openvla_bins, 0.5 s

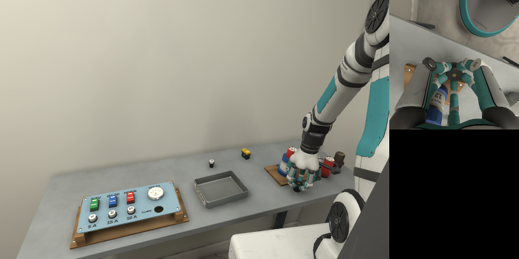R 400 205 831, -2 89 45, -97 -13 22, 29, tips 0 -22 145, 22 -7 146, 14 19 146, -13 18 146, -21 -7 146. Base. Camera 590, 2 -89 -46

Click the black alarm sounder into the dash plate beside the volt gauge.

95 97 102 164 129 123 24 128 128 128 128 128 128 128 128 128 128 128 128 128 128 128 128 128 128
